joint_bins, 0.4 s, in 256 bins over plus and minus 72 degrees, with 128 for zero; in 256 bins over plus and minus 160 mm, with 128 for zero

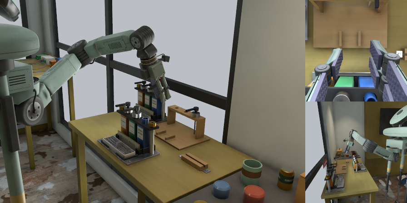R joints -16 114 69 104 84 98 -77, 633 -316 200, 37 -10 -92, -26 -97 0, 40. Torso joints 562. Camera -271 -987 545, 75 59 -32, 62 -78 2

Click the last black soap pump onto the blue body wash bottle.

144 126 141 96 137 122 147 84 128
